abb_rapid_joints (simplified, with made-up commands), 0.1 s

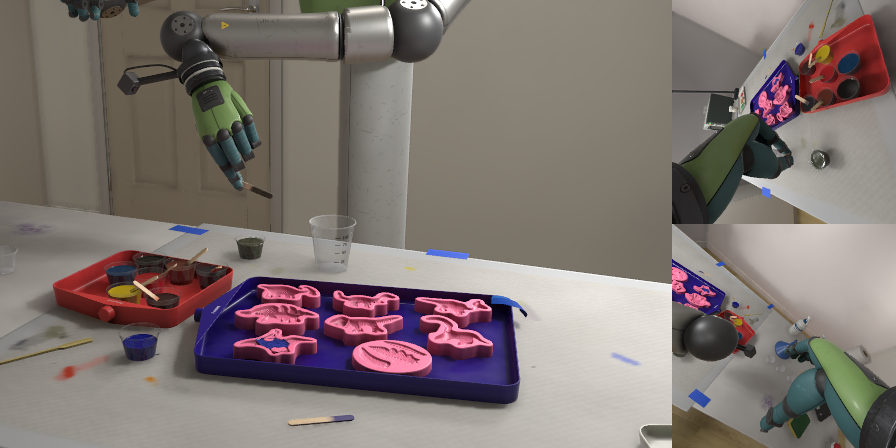R joints 67 38 -45 108 53 -96 39, 573 -165 345, 0 0 -100, 98 20 0, 96, tips 15 -12 123, 21 106 124, 4 106 125, -13 107 122, -28 104 102. L joints 66 4 -78 65 32 -112 84, 590 66 120, -30 26 -92, -76 -64 7, 0, tips 15 -40 125, 16 -52 126, 6 -44 66, -10 -41 58, -22 -41 53. Camera 1494 709 400, -84 -45 -30, -48 88 2
T_ROB_R: MoveAbsJ [66.5,38.2,-45.0,108.2,52.9,-95.9,38.8], v10, fine, tool0;
T_ROB_R: g_MoveTo 96.0;
T_ROB_R: Set_thumb [14.9,-12.0,123.1];
T_ROB_R: Set_index [21.1,105.6,124.2];
T_ROB_R: Set_middle [3.9,106.3,125.3];
T_ROB_R: Set_ring [-12.6,106.7,121.6];
T_ROB_R: Set_little [-28.1,104.3,102.2];
T_ROB_L: MoveAbsJ [66.4,4.3,-77.5,65.1,31.9,-112.3,83.8], v10, fine, tool0;
T_ROB_L: g_MoveTo 0.0;
T_ROB_L: Set_thumb [14.9,-40.3,124.6];
T_ROB_L: Set_index [16.4,-52.3,125.7];
T_ROB_L: Set_middle [6.1,-44.0,66.3];
T_ROB_L: Set_ring [-10.1,-40.8,58.4];
T_ROB_L: Set_little [-21.6,-40.8,53.0];

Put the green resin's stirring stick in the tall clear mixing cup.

T_ROB_L: MoveAbsJ [68.9,13.4,-79.6,78.5,37.5,-110.3,89.3], v600, fine, tool0;
T_ROB_L: Set_thumb [16.0,-48.2,122.2];
T_ROB_L: Set_index [17.6,-44.5,122.9];
T_ROB_L: Set_middle [6.1,-44.8,65.0];
T_ROB_L: Set_ring [-10.4,-40.9,58.1];
T_ROB_L: Set_little [-21.3,-41.5,52.4];
